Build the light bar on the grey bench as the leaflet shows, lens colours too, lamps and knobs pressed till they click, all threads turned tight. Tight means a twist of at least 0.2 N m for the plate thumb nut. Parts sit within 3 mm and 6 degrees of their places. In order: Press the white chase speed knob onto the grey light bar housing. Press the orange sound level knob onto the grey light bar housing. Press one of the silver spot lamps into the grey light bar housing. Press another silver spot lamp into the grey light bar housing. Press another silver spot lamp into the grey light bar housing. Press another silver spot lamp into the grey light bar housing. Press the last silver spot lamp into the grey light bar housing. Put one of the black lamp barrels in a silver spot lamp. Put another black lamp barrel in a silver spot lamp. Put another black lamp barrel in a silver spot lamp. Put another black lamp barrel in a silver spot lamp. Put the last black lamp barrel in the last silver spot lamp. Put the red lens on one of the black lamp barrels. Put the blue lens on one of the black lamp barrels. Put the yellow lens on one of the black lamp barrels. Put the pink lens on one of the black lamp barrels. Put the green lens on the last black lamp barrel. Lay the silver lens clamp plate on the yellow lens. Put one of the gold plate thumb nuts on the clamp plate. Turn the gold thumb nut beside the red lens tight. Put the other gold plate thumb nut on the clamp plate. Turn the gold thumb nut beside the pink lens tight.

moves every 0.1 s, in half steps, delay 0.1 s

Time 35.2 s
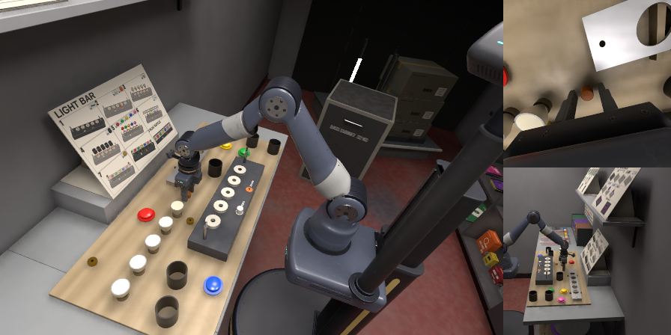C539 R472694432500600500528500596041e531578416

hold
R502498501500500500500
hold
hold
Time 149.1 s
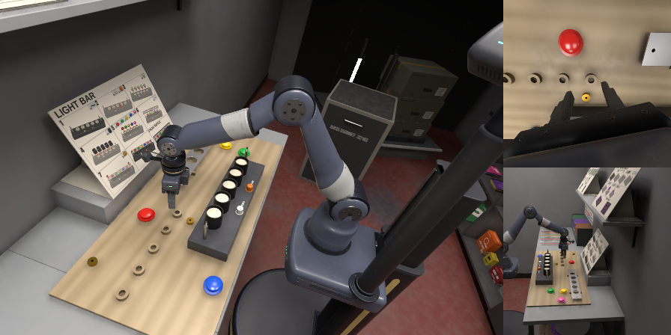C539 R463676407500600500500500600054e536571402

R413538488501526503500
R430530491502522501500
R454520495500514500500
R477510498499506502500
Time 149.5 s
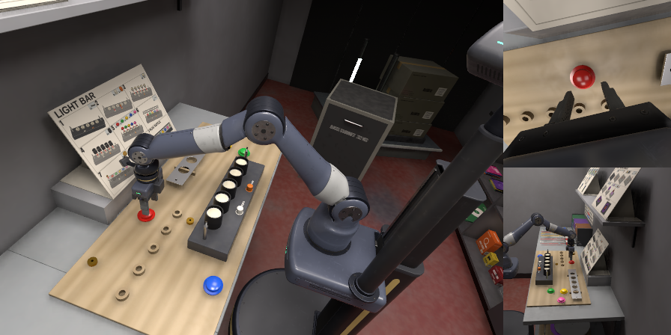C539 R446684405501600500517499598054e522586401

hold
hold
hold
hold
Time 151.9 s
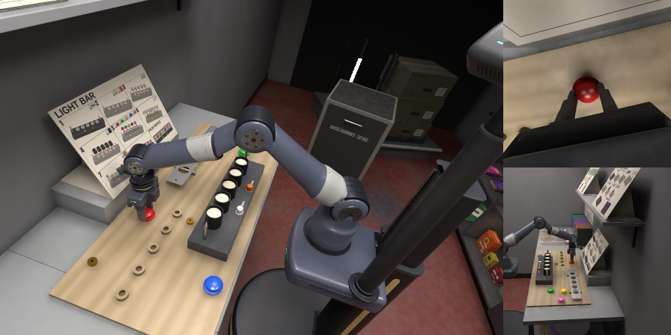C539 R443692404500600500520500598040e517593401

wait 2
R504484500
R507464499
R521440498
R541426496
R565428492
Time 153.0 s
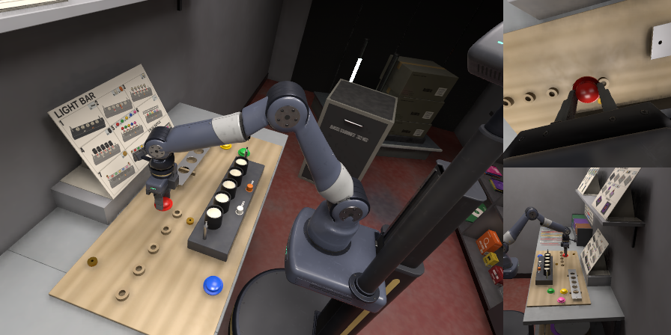C539 R461672401500600500520500598040e535572399

R593460487
R595462488
R593466489
R591474488
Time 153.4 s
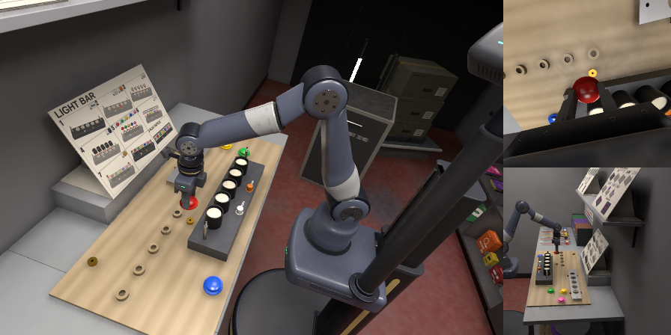C539 R481664398499600500520500598040e552560398

R582486488
R553502493
R528514497
R509514500
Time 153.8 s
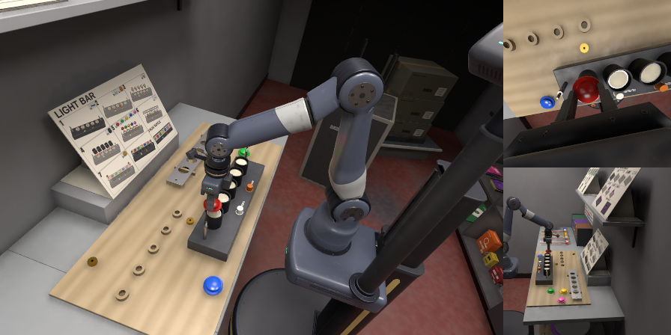C539 R498661396500600500520500598040e566554397

hold
hold
hold
hold
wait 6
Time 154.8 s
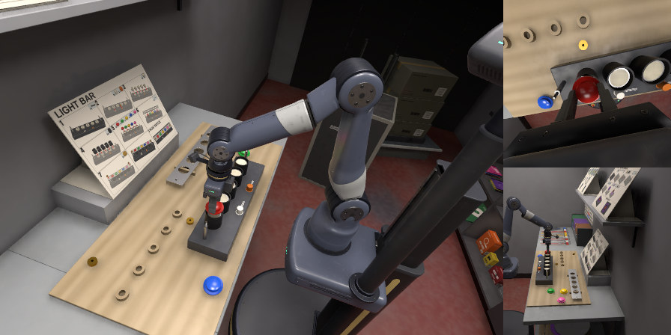C539 R498663396500600500520500598040e566554397

R502506501
R502514501
R502516501
R502512501
R502510501
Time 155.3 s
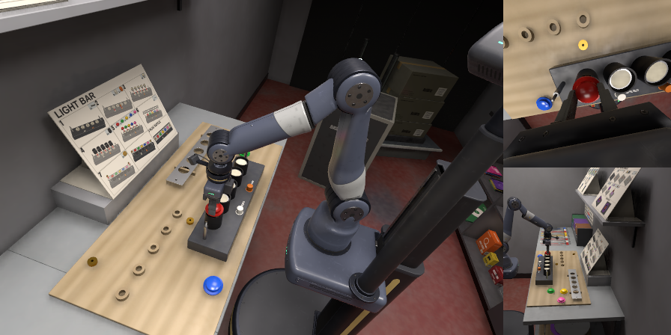C539 R499666396500600500520500598040e564554397

R502508501
R502504501
hold
hold
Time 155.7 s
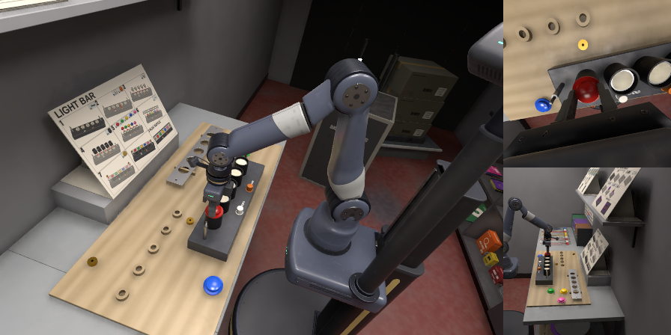C539 R499668396500600500520500598040e563555397

R502502501499500502510
R502502501499500502509
hold
hold
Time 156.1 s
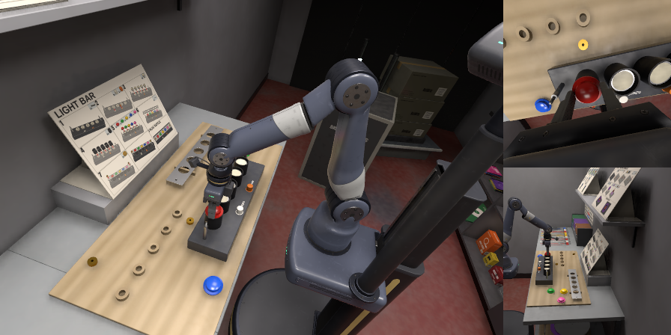C539 R499668396499600500520500598049e563555397

R500488500
R502472501
R503456499500500500505
R502442495
R503454473
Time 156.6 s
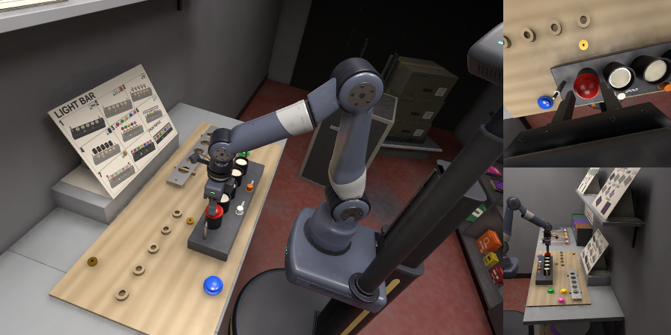C539 R499663395499600500520500598050e567554397

R509490445
R511522422
R513538412
R515542408
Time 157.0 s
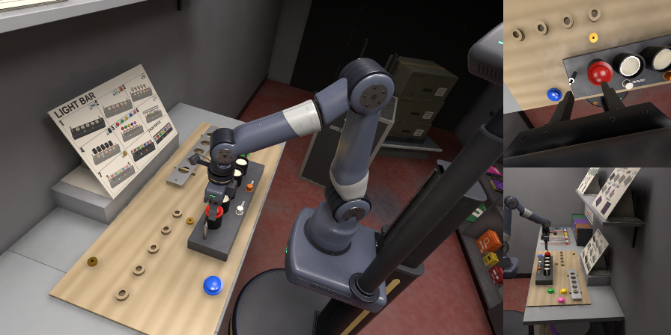C539 R500659384499600500520500598054e569553394

R514546405
R513546407
R513544407
R513548416
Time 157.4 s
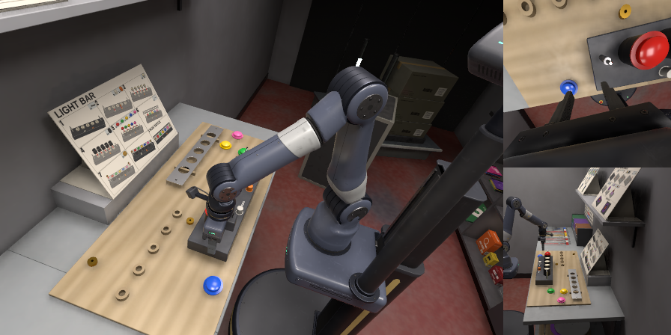C539 R503669364500600500520500598054e563556386

R510558432498498499500
R506558457
R504548482
R503526499
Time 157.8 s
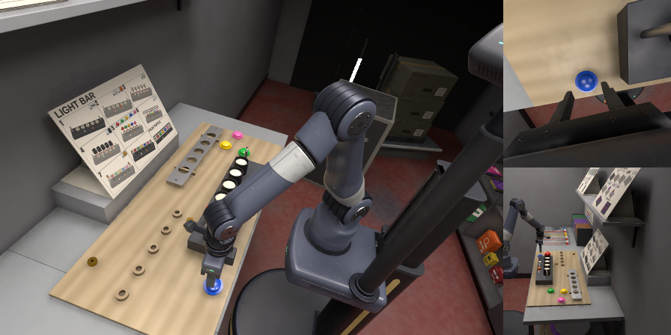C539 R505681349500600500519499598054e555561376

R501510503
hold
R501500503
hold
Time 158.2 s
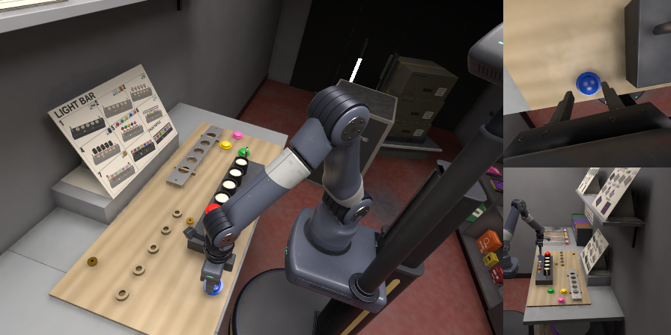C539 R505685348500600500519500598054e553562375

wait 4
R503506503
R503516503
R503526503
R503532503
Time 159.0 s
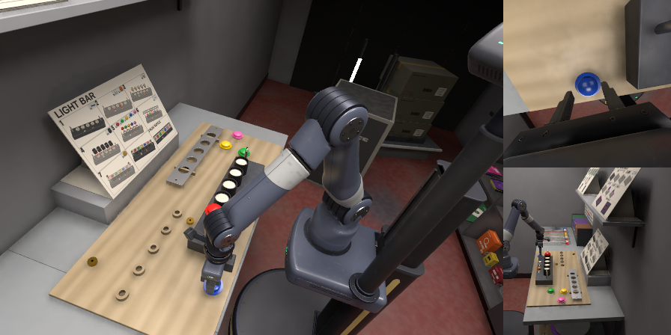C539 R505687349500600500519500598054e552563375

R503526503
R501516503
R502506501
hold
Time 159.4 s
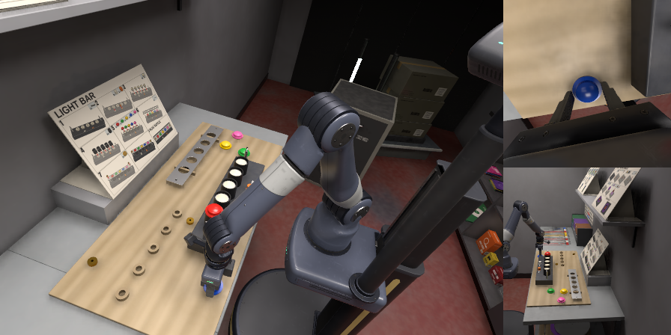C539 R505692349500600500519500598054e549566373

hold
R501498503500500500472
hold
hold
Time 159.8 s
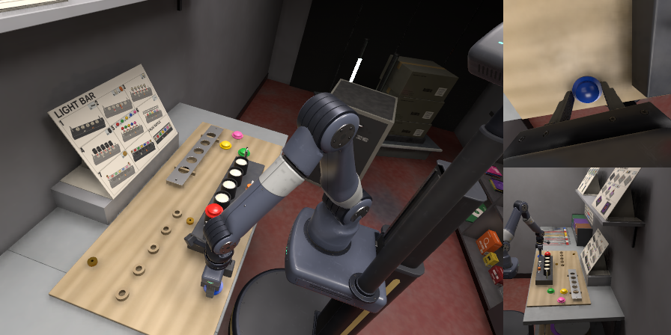C539 R505693349500600500519500598053e549566373

hold
hold
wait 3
R502480501
R502458501
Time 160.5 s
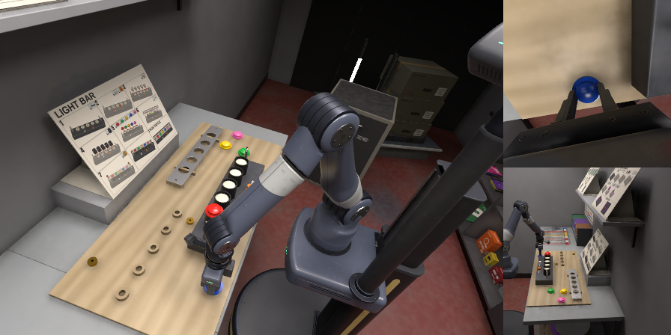C539 R505692349500600500519500598040e549566373

R500426500
R501404503
R501394512
R502396525
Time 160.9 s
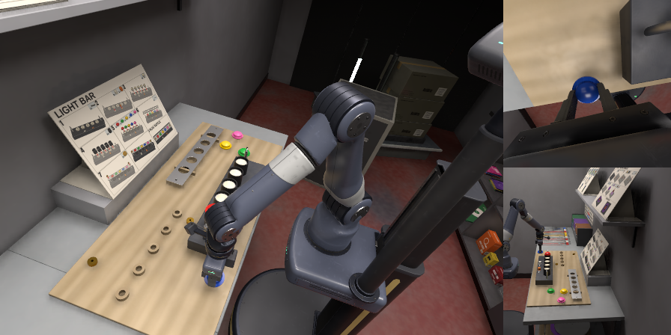C539 R505678349500600500519500598040e558560377

R505418553
R508440580
R510468601
R509488609
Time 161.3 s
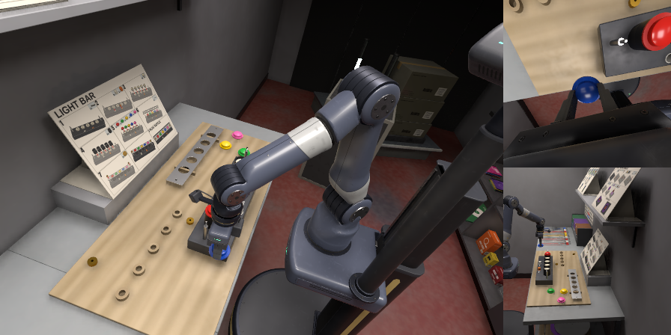C539 R506660360500600499519501598040e570553387

R510498611
R511498612502500501500
R511498612
R509498613
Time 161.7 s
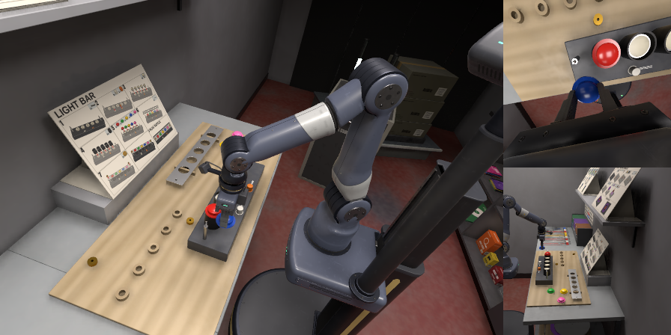C539 R508658383500600499519501598040e576551395

R509498613
R511498614
R510500611
R509500613
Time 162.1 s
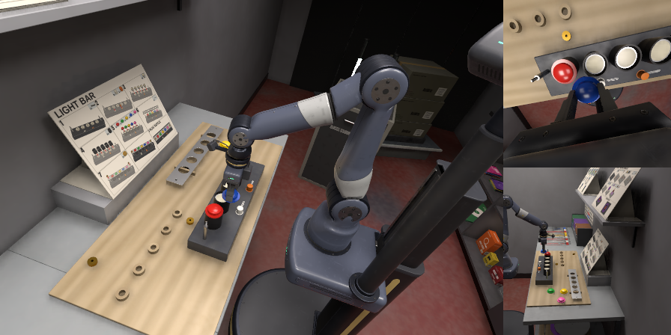C539 R510657407500600499519501598040e579550400

R510500611
R510500611
R509508607
R508518595
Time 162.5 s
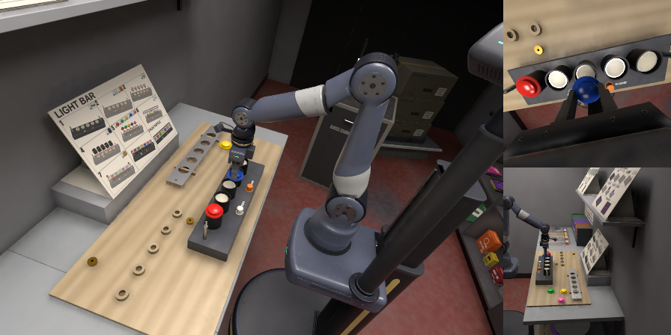C539 R512657431499600499519501598040e577551405

R505526563
R501528531
R501520512
R501508503500500500500
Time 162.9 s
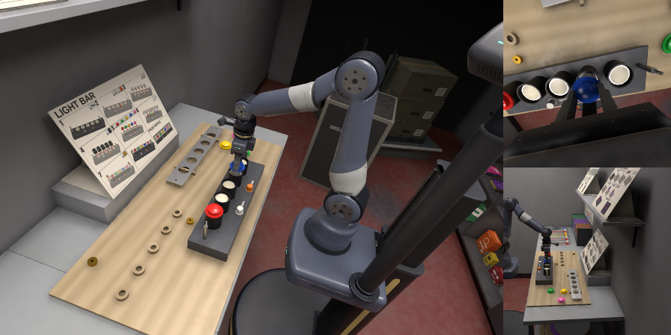C539 R513662446500600500519500598040e572553412

R500500500
hold
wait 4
R500506500
R500514500
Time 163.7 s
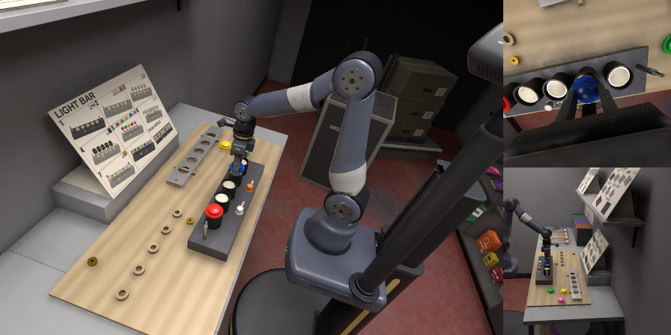C539 R513663446500600500519500598040e571553412

R500516500
R502514501
R502512501
R500510500
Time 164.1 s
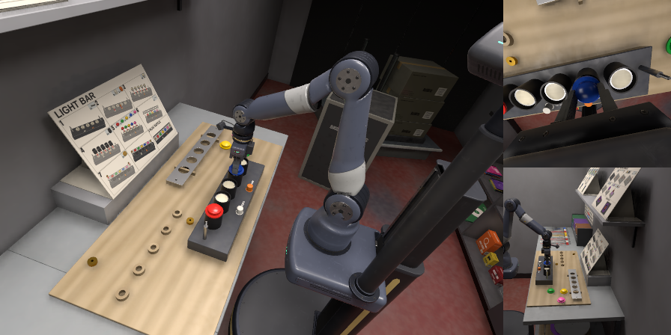C539 R513666446500600500519500598040e569554413

hold
hold
hold
R502500501500500500510
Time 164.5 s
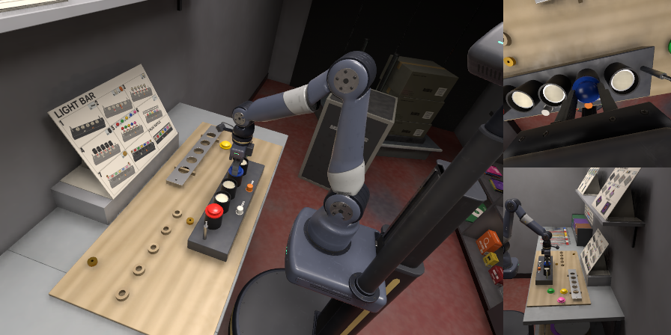C539 R513668446500600500519500598040e568555414

R502500501500500500509
hold
hold
R502490501
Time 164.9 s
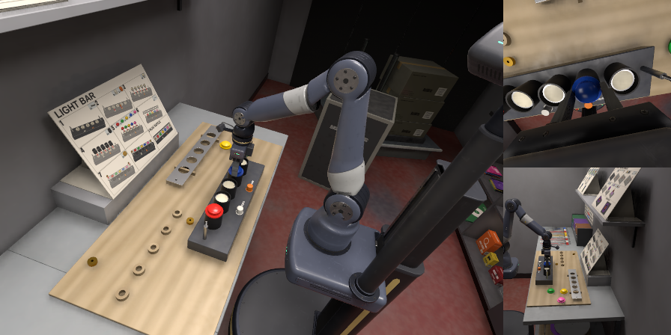C539 R513668446500600500519500598050e568555414

R500476500
R501458503500500500505
R499442506
R498452525
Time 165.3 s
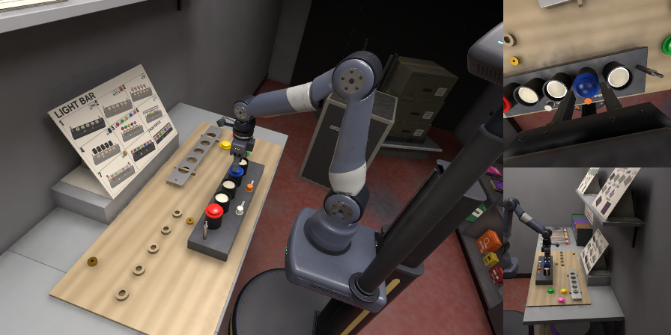C539 R513661446500600500519500598053e571553412

R493482551
R486514575
R486532586
R486538590
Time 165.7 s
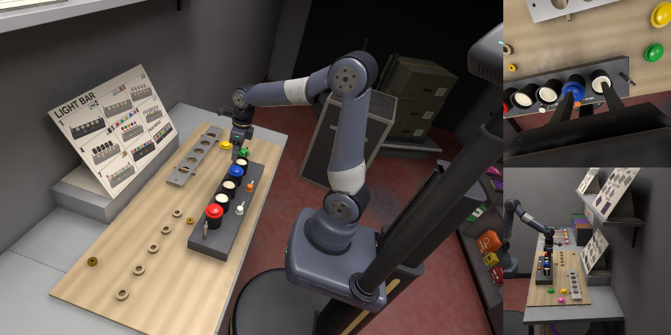C539 R511659459500600500519500598054e570555416

R486538590
R485540594
R484538591
R484538589
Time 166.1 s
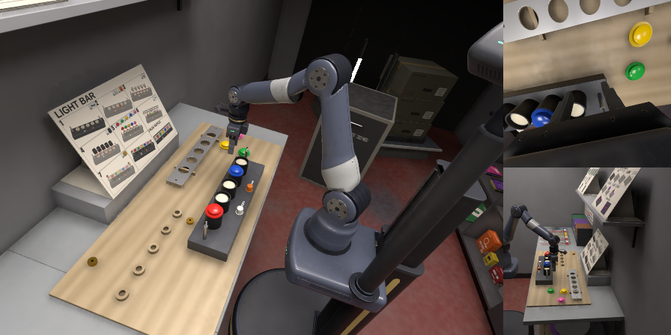C539 R507668479500600499519501598054e560562430

R486540590
R485540592
R485538592
R484538589
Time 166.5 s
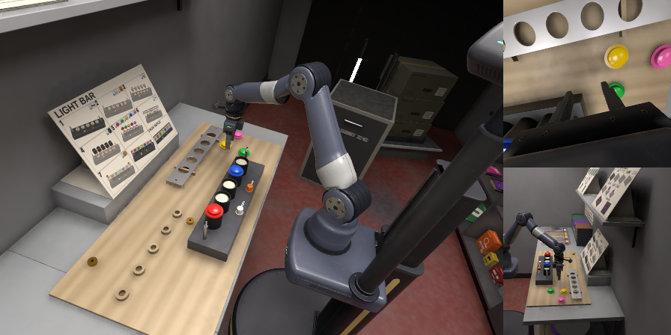C539 R504676499500600499519501598054e553574444

R484536585
R489530569
R493518545
R498508525
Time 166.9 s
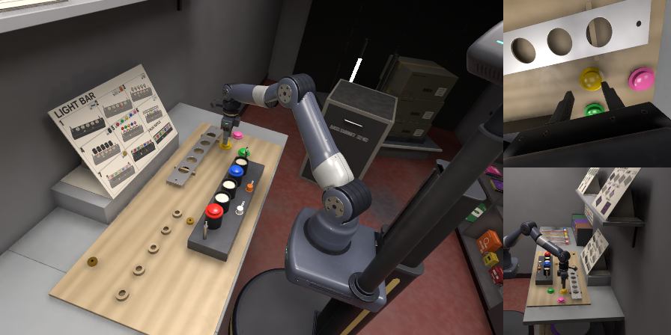C539 R501684516500600500519500598054e549588456

R499502508
hold
hold
hold
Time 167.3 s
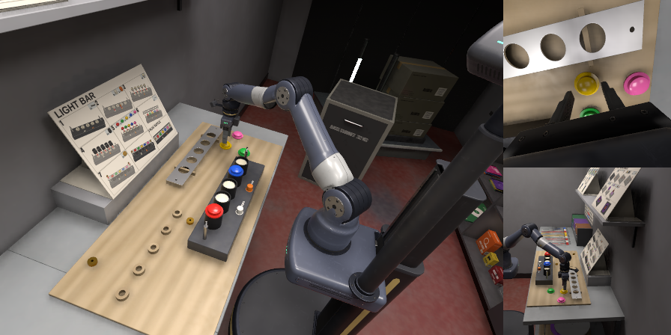C539 R500685518500600500519500598054e548591458

hold
hold
R502498496
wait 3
R503506499
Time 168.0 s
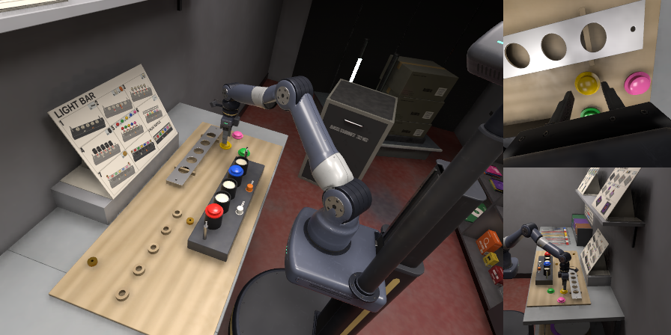C539 R500685518500600500519500598054e548591458

R503516497
R502526496
R501532498
R501526498
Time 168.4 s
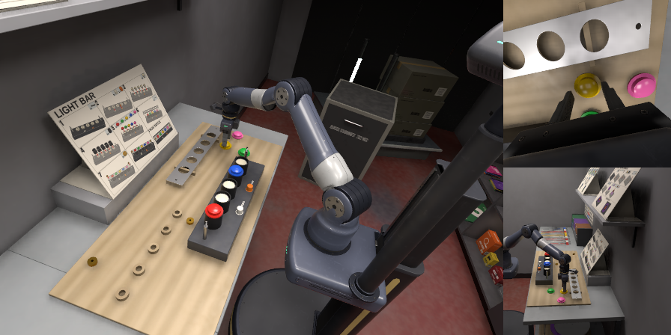C539 R500689517500600500519500598054e548592458

R503514499
R503506499
hold
hold
